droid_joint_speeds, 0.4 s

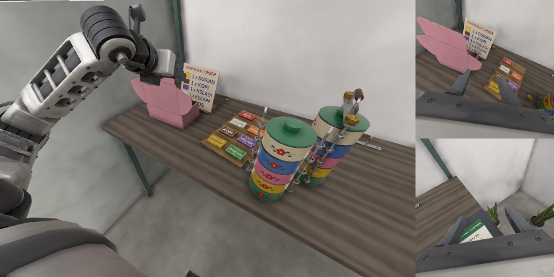R joints 97 81 -123 81 31 -27 -100, 518 -629 127, 70 -43 -57, -52 -85 0, 85. L joints 44 65 -17 131 -133 92 50, 474 332 335, 81 14 -57, 17 -99 0, 60. Torso joints 382. Base. Head 27 42. Camera 115 37 502, 66 33 -67, 45 -89 0

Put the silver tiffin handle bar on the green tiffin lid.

[-0.01, -0.02, 0.00, -0.01, 0.01, 0.00, 0.00, 0.22, 0.00, -0.01, -0.01, -0.02, -0.01, -0.01, -0.01, 0.46, 0.000, 0.019, 0.000, 0.074, 0.00, 0.00]
